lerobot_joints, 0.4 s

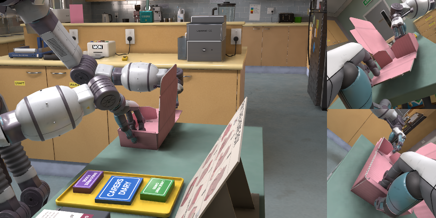R joints 19 28 -22 113 60 -63 -54, 546 -69 828, 26 17 -95, 21 95 23, 4, tips 21 43 153, 31 66 155, 6 68 155. L joints 32 32 -10 73 105 -82 -89, 639 255 817, 8 -57 -82, -11 81 -57, 38, tips 22 -18 144, 22 -99 145, 9 -54 93. Torso joints 540. Base. Camera 820 -1329 1269, -13 96 -26, 99 13 -2
{"right_j1.pos": 18.8, "right_j2.pos": 28.3, "right_j3.pos": -21.7, "right_j4.pos": 113.1, "right_j5.pos": 59.5, "right_j6.pos": -63.0, "right_j7.pos": -53.7, "right_grip.pos": 3, "right_thumb_x.pos": 21.5, "right_thumb_y.pos": 42.9, "right_thumb_z.pos": 153.0, "right_index_x.pos": 31.0, "right_index_y.pos": 66.1, "right_index_z.pos": 155.2, "right_middle_x.pos": 5.7, "right_middle_y.pos": 67.8, "right_middle_z.pos": 154.5, "left_j1.pos": 31.6, "left_j2.pos": 31.6, "left_j3.pos": -10.4, "left_j4.pos": 73.2, "left_j5.pos": 105.2, "left_j6.pos": -82.3, "left_j7.pos": -89.2, "left_grip.pos": 32, "left_thumb_x.pos": 21.7, "left_thumb_y.pos": -18.0, "left_thumb_z.pos": 143.6, "left_index_x.pos": 22.3, "left_index_y.pos": -98.5, "left_index_z.pos": 144.8, "left_middle_x.pos": 8.8, "left_middle_y.pos": -54.3, "left_middle_z.pos": 92.9, "t1.pos": 539.8, "forward.pos": 0.0, "left.pos": 0.0, "turn_left.pos": 0.0}

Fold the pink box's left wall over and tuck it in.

{"right_j1.pos": 19.5, "right_j2.pos": 28.1, "right_j3.pos": -22.6, "right_j4.pos": 113.0, "right_j5.pos": 57.6, "right_j6.pos": -64.0, "right_j7.pos": -52.5, "right_grip.pos": 0, "right_thumb_x.pos": 24.4, "right_thumb_y.pos": 65.3, "right_thumb_z.pos": 144.6, "right_index_x.pos": 28.9, "right_index_y.pos": 49.2, "right_index_z.pos": 147.8, "right_middle_x.pos": 6.2, "right_middle_y.pos": 60.3, "right_middle_z.pos": 151.1, "left_j1.pos": 30.0, "left_j2.pos": 30.9, "left_j3.pos": -12.3, "left_j4.pos": 79.1, "left_j5.pos": 103.0, "left_j6.pos": -78.2, "left_j7.pos": -85.7, "left_grip.pos": 30, "left_thumb_x.pos": 23.2, "left_thumb_y.pos": -21.0, "left_thumb_z.pos": 137.6, "left_index_x.pos": 23.8, "left_index_y.pos": -95.0, "left_index_z.pos": 138.8, "left_middle_x.pos": 8.8, "left_middle_y.pos": -54.3, "left_middle_z.pos": 92.8, "t1.pos": 539.1, "forward.pos": 0.0, "left.pos": -0.2, "turn_left.pos": 0.0}
